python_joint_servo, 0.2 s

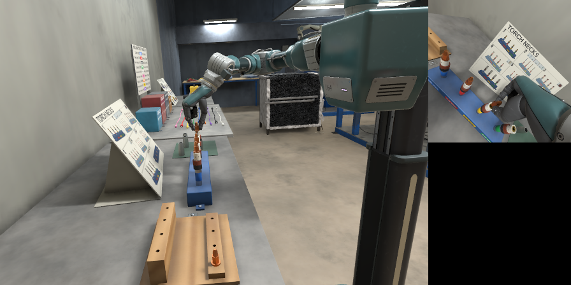R joints 73 75 -77 129 -122 63 -132, 473 -211 979, 0 1 -100, 98 20 0, 1, tips 15 34 125, 16 57 126, 7 45 65, -10 42 58, -21 41 53. Torso joints 700. Base. Camera 471 667 1180, -6 -96 -29, -100 8 -5
arm.servo_j([1.280, 1.310, -1.340, 2.248, -2.125, 1.106, -2.305])
arm.gripper.move(0.001)
arm.move_thumb(0.015, 0.034, 0.125)
arm.move_index(0.016, 0.057, 0.126)
arm.move_middle(0.007, 0.045, 0.065)
arm.move_ring(-0.010, 0.042, 0.058)
arm.move_little(-0.021, 0.041, 0.053)
torso.move(0.700)
base.move(0.000, 0.000, 0.000)

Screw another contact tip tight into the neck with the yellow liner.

arm.servo_j([1.269, 1.308, -1.346, 2.244, -2.140, 1.096, -2.301])
arm.gripper.move(0.000)
arm.move_thumb(0.017, 0.043, 0.123)
arm.move_index(0.017, 0.048, 0.123)
arm.move_middle(0.007, 0.045, 0.064)
arm.move_ring(-0.010, 0.041, 0.058)
arm.move_little(-0.020, 0.041, 0.053)
